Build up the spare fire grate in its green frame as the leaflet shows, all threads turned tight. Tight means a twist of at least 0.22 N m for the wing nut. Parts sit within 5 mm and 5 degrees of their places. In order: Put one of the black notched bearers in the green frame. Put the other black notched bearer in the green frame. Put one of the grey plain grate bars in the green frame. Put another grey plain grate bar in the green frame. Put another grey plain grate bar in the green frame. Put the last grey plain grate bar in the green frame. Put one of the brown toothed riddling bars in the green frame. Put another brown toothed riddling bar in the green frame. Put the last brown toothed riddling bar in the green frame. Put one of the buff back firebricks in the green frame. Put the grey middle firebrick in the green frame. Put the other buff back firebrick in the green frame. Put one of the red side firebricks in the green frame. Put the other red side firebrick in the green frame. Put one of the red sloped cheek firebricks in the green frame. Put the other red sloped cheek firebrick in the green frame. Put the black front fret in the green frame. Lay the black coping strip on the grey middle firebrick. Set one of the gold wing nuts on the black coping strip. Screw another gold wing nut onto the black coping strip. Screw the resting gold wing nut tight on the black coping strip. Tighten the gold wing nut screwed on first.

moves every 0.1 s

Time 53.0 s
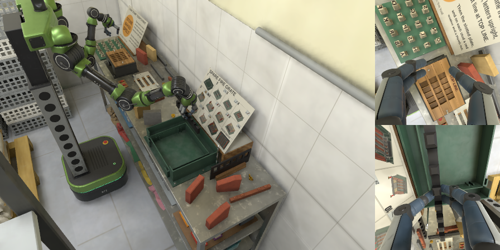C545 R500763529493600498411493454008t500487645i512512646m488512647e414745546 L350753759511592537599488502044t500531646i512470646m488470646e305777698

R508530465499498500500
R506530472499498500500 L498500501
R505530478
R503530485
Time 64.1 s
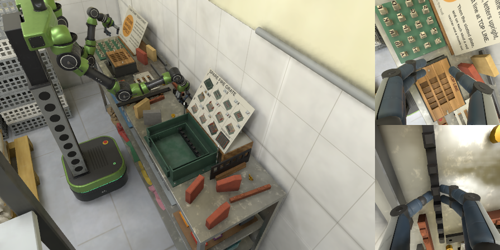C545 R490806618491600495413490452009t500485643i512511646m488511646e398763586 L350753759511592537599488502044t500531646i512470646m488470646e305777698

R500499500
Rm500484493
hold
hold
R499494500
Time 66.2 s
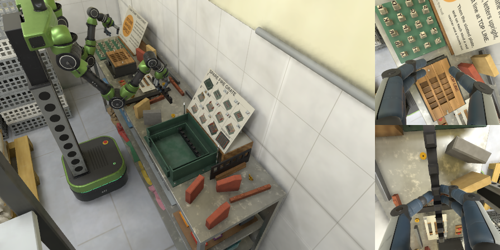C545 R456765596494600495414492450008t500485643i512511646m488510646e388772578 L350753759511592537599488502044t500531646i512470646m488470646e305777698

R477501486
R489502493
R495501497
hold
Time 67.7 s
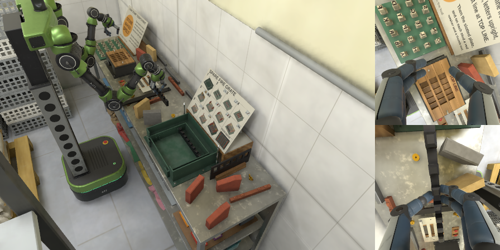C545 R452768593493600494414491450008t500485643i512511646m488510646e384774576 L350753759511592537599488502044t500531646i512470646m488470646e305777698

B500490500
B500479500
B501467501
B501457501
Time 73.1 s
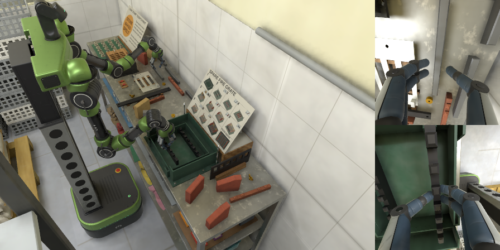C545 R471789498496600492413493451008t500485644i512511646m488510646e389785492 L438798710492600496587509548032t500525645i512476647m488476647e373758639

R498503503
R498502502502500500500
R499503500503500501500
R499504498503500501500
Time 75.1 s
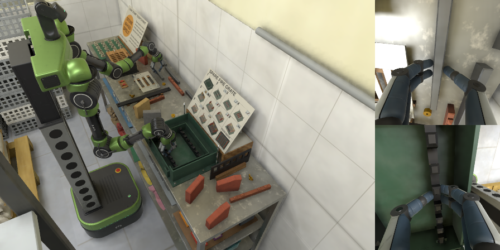C545 R471804498488599492414486450008t500485644i512511646m488510646e385785492 L437808711492600496588509548020t500521646i512484647m488484647e371760638

Lt500501500i500505500m500505500
Lt500497499i500502499m500502499
Lt500490497i500506497m500506497
Lt500482493i500512494m500512494
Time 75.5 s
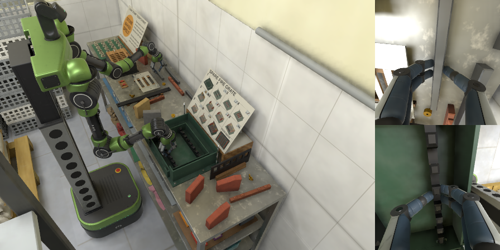C545 R471804498488599492414486450008t500485644i512511646m488510646e385785492 L437808711492600496587509548014t500518645i512486646m488486646e371760638

Lt500479491i500516493m500516493
Lt500482492i500516493m500516493
Lt500482492i500517493m500517493
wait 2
R499501500t500508497i500493497m500490496 L500494499
R500501500t500499500i500499500m500499500 L499488499
Rt500498500i500501500m500501500 L499478498
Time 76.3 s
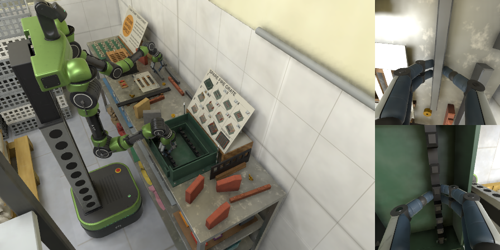C545 R471805498488599492414486451010t500485644i512511646m488511646e384785491 L437807711492600496588509548012t500516644i512487646m488487646e371760638

Rt500497500i500503500m500503500 L499468497
L499459493500501499500
R500499499 L499456488500502499500
R500491499t500502500m500500499 L498455482501504499500
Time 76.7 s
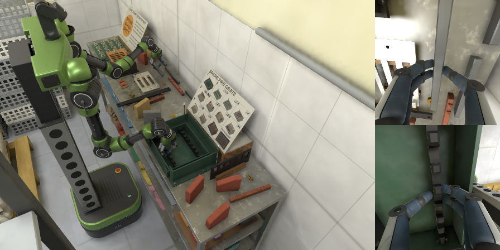C545 R471805499488599492414486450016t500482644i512515647m488514647e385785492 L437796709493600496588508547012t500516644i512487646m488487646e372759638

R500480499t500499500i500505499m500504499 L496457475501505500500
R501461499t500498501i500508499m500508499 L495457467501507499500
R502444498499499498500t500496501i500507500m500508500 L495458458501509499500
R506432498499498494500t500496502i500504501m500505501 L494459449501511499500
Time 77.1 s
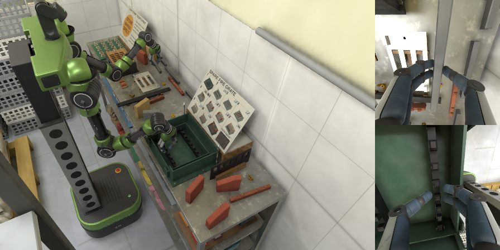C545 R471794499489599492414486450023t500481644i512521646m488520646e391785492 L436783700494600498591506540012t500516644i512487646m488487646e371762634

R511427497499495489500t500497501 L493460441501514498500
R519427496499492483500 L491463435501515498500
R526430494497488479500 L491467432501517498500
R535436493495482478500 L491472430501518498500
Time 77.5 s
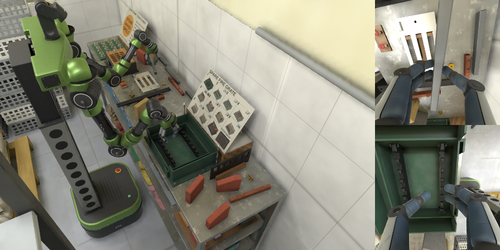C545 R478769498507599490418500443027t500478645i512522647m488522647e407783492 L434771679497600501597503524012t500516644i512487646m488487646e370768626

R542444492493478479500 L490475429501519497500
R544459492493476483500 L490480428501520497500
R540474493494477488500 L490483428501521497500
R529490495496482492500 L491489434500520498500
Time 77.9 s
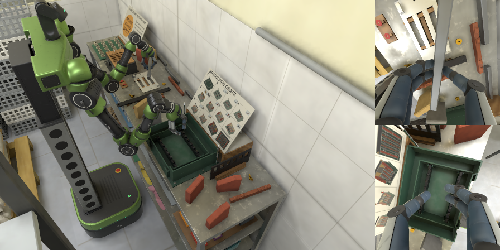C545 R493753496531594488437511423027t500478645i512522647m488522647e422778490 L431764655501600504600499502012t500516644i512487646m488487646e367773617

R517499497498489494500 L492493444500517498500
R507503498499495496500 L494499460499512499500
L495502475499508499500
L497503488
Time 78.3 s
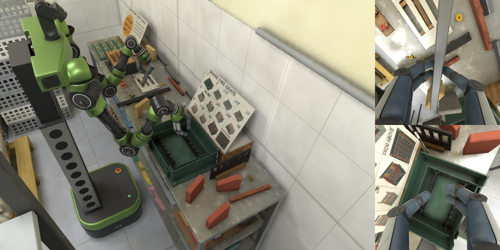C545 R498753495537592489445512417027t500478645i512522647m488522647e422777489 L429764639503600504599497485012t500516644i512487646m488487646e365776610

hold
L499498498500501500500
hold
L499496499
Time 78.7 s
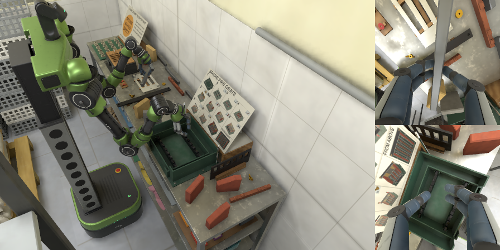C545 R498754495537592489445512417027t500478645i512522647m488522647e422777489 L429765638503600503599497483012t500516644i512487646m488487646e364776610

hold
hold
L500497499
hold
hold
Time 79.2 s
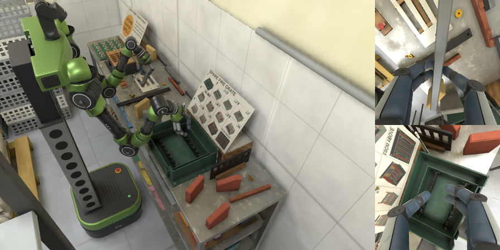C545 R498754495537592489445512417027t500478645i512522647m488522647e422777489 L429765638503600503599497483012t500516644i512487646m488487646e364776610

hold
hold
B500495500
B500486500
B500475501
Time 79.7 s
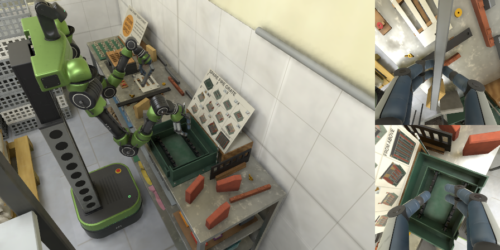C545 R498753494537592489445512417027t500478645i512522647m488522647e423777487 L430765637504600503599497483012t500516644i512487646m488487646e365776608

B500465501
B500455500
B500447500
L500496498 B499441501
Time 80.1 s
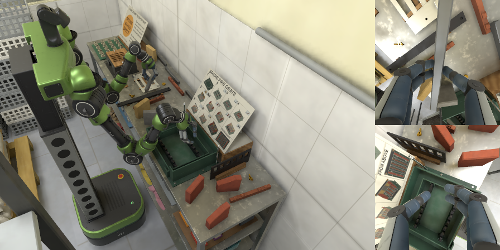C545 R507754478537592489445512417027t500478645i512522647m488522647e432777472 L439765621503600503599497483012t500516644i512487646m488487646e374776592

B499437501
B500433501
B500431500
B500431501
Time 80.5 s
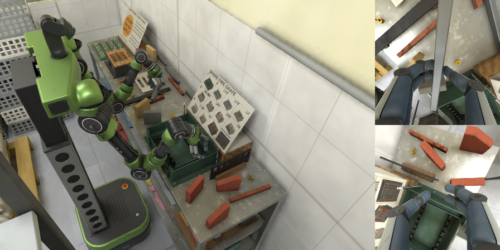C545 R518753458537592489446512417027t500478645i512522647m488522647e445777449 L450765601503600503599497484012t500516644i512487646m488487646e386776569

B500433501
B500436501
B499441500
B499448500
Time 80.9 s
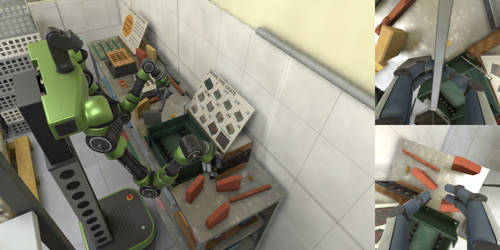C545 R533754434537592490446512417027t500478645i512522647m488522647e458777425 L463765577503600504599497484012t500516644i512487646m488487646e399776546

B500456500
B500465501
B500475501
B500485500
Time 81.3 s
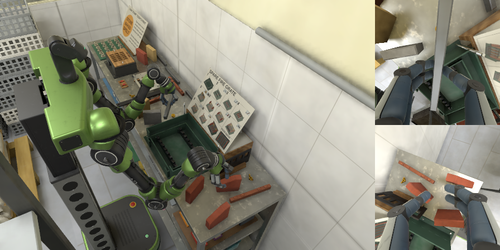C545 R542754418537592490446512417027t500478645i512522647m488522647e465777412 L472765561503600504599498484012t500516644i512487646m488487646e406776532

hold
hold
Lt500483493i500518492m500517492
hold
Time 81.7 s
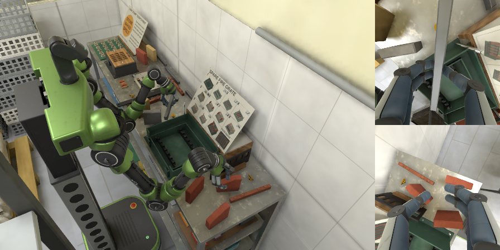C545 R542753418537592489446512417027t500478645i512522647m488522647e466777411 L473765560503600503599497484012t500516644i512487646m488487646e407776531

hold
L499492498500500499500
L498487499501499497500
L497477500501499494500
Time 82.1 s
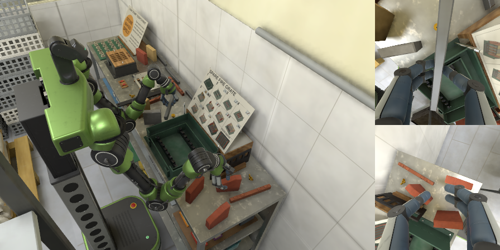C545 R542754417537592489446512417027t500478645i512522647m488522647e466777411 L473764560504600504599496484012t500517644i512488646m488487646e408776531

L498469499501499492500
L500464492501501490500
L503466482501505489500
L509478463500513492500
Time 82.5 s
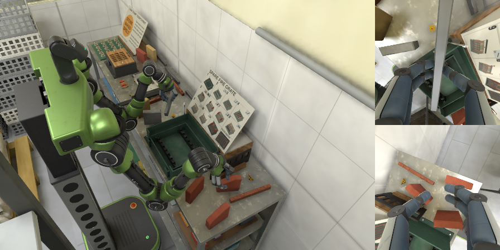C545 R542754418537592489446512417027t500478645i512522647m488522647e466777411 L473754558515599505598486483012t500517644i512487646m488487646e410775533

L515493446500521496500
L519507434501527501500
L520515430502529503500
L520520431502529505500
